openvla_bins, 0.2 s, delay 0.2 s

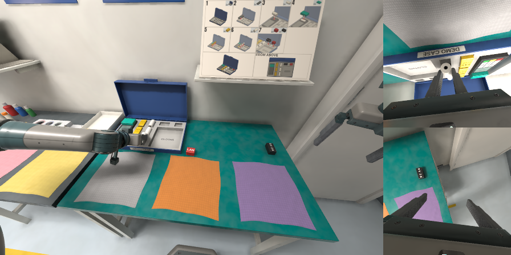R 513 74 439, 9 66 75, 86 33 -40, 128. L -266 49 696, 9 0 100, -99 -7 9, 28. Base. Head 6 40. Camera 549, 0 -76 -65

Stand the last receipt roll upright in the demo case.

128 128 128 128 128 128 255 128 131 129 128 128 128 37 128 128 128 128 128
